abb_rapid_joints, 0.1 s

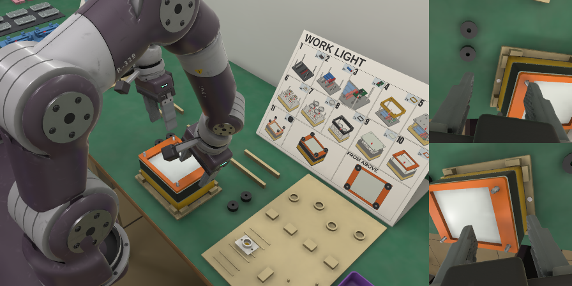R joints -6 7 50 101 54 30 -43, 361 -65 915, 0 40 -92, 1 -92 -40, 60. L joints -4 16 38 100 27 26 -19, 403 118 913, 1 -20 -98, 1 -98 20, 60. Torso joints 721. Base. Camera -6 -555 1543, 48 56 -67, 76 -65 0
T_ROB_R: MoveAbsJ [-6.5,6.8,50.2,101.5,53.6,29.9,-43.2], vmax, fine, tool0;
T_ROB_R: g_MoveTo 59.5;
T_ROB_L: MoveAbsJ [-4.3,15.9,38.2,100.4,27.1,26.4,-19.3], vmax, fine, tool0;
T_ROB_L: g_MoveTo 60.4;
Set_torso [720.6];
Set_base [0.0,0.0,0.0];

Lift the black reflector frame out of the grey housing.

T_ROB_R: MoveAbsJ [-6.4,6.1,51.9,100.6,56.5,30.8,-46.0], vmax, fine, tool0;
T_ROB_L: MoveAbsJ [-3.1,8.7,47.2,101.7,47.5,28.9,-39.3], vmax, fine, tool0;
Set_base [0.2,0.1,0.0];
